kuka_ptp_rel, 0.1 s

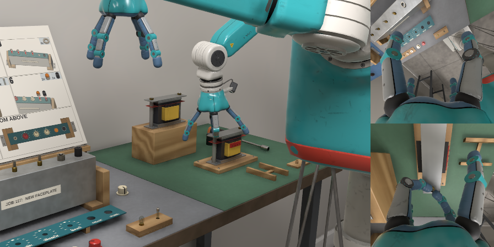R joints 87 49 -108 96 -89 65 121, 450 -260 941, -4 -17 -98, -53 84 -12, 5, tips 0 -9 111, 81 0 119, 0 9 110, -79 0 120. L joints 92 54 -68 103 -77 96 -21, 436 174 1190, 0 0 -100, 0 -100 0, 126, tips 0 73 123, 73 0 123, 0 -73 123, -73 0 123. Torso joints 560. Base. Camera -132 969 1324, 47 -85 -25, -87 -49 3

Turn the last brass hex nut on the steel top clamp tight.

R: PTP_REL {A1 -0.12, A2 0.10, A3 0.14, A4 0.11, A5 -0.25, A6 0.09, A7 11.97}
R: GRIP(0.0)
R: SET_thumb({thumb_x 0.0, thumb_y -5.0, thumb_z 3.6})
R: SET_middle({middle_x 0.0, middle_y 8.0, middle_z 5.9})
R: SET_ring({ring_x -1.3, ring_y 0.0, ring_z -0.6})
